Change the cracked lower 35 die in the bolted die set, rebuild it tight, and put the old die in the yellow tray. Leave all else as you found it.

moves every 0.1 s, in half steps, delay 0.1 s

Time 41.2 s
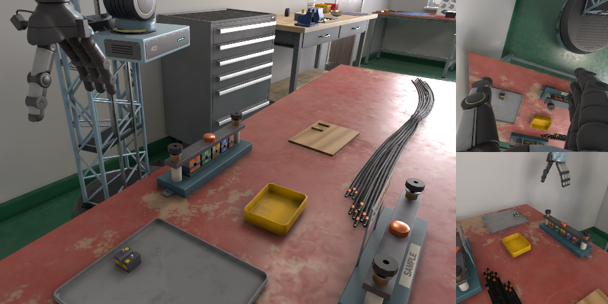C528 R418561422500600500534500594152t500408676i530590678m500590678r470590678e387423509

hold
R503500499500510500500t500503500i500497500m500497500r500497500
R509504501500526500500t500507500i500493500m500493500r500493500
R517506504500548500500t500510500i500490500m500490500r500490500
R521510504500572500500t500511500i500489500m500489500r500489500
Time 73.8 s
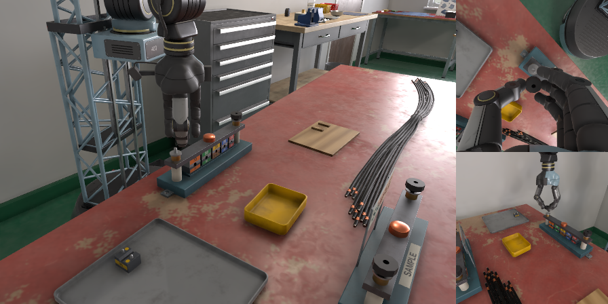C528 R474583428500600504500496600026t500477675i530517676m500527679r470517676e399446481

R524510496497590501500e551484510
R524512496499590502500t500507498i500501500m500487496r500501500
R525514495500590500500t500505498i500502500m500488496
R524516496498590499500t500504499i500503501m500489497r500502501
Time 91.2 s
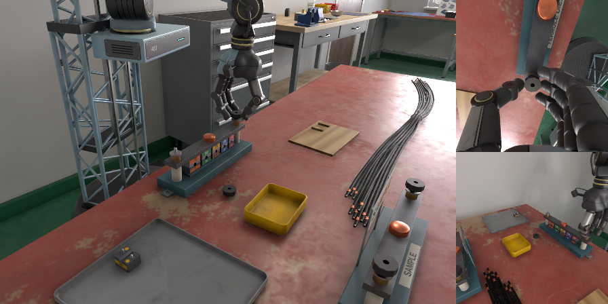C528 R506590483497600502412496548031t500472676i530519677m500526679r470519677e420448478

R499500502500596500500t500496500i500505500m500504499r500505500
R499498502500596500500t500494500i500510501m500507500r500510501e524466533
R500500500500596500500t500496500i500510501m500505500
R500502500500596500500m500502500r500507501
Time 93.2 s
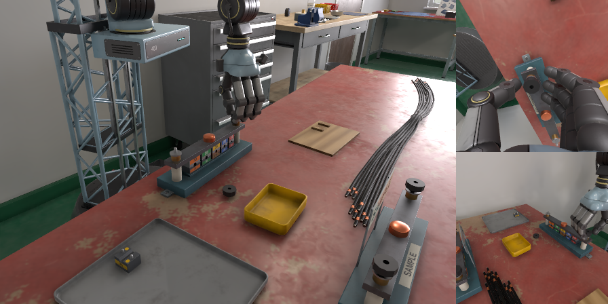C528 R506591483502600497545496411042t500467676i530531678m500532678r470531678e458422522

R500500500497604501500
R498500499500604500500
R502500501500606500500
R500500500497608501500
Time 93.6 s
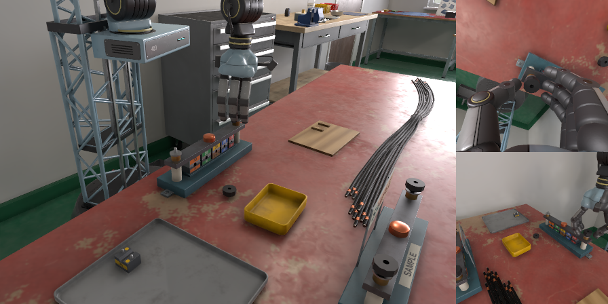C528 R506591483499600496469496405042t500467676i530531678m500532678r470531678e467423530

R500500500497608501500
R500500500499608502500e536510529
R497500501500608500500t500502500i500498500m500498500r500498500
R498500499498610499500t500505500i500496500m500495500r500495500
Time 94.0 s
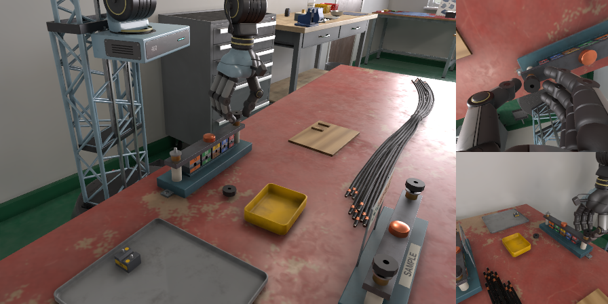C528 R506591483496600498409496459042t500467676i530531678m500532678r470531678e476425537

R500500500499610502500
R500500500499610502500t500505500i500496500m500495500r500495500
R500500500497602501500t500499500i500496500m500495500r500495500
R499500502500562500500t500499500i500496500
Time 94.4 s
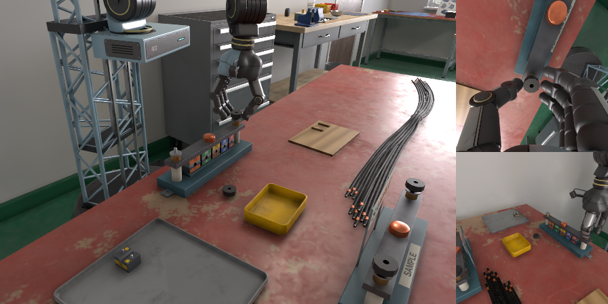C528 R506591483496600502409495541033t500471676i530528678m500527678r470527678e483428544

R500500500500520500500t500503499i500499500m500499500r500499500
Rt500512497i500497499m500496499r500497499
Rt500520493i500493497m500492497r500493497
R499500502500492500500t500522492i500491497m500490497r500491497
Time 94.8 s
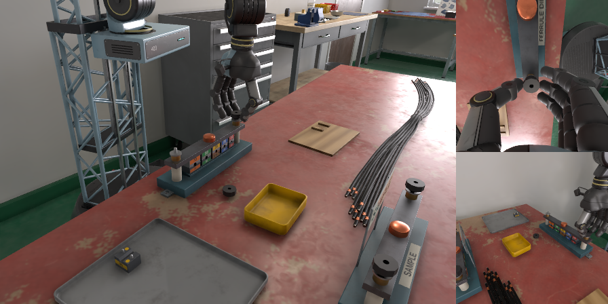C528 R506591483497600503424496564029t500472675i530525678m500524678r470523678e486429546

R497500501500452500500t500518493i500494498
R496500502502410501500t500516495i500496500m500489497e467486474
R496498502502392501500t500513496i500500501m500490497r500500501
R496498502502388501500t500511497i500501501m500491498r500502501
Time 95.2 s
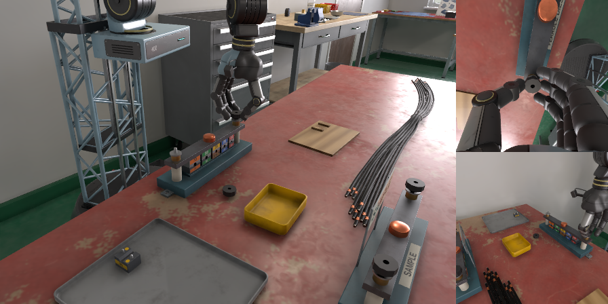C528 R506591483496600501406495535026t500476675i530517675m500525678r470515675e483428543

R497500501500386500500t500509497i500503501m500493498r500503501
R497500501501386498500t500507498i500504501m500494499r500503501
R497500501503390499500t500505499i500504501m500495499r500504501
R498500499502392501500t500503499i500504501m500496499
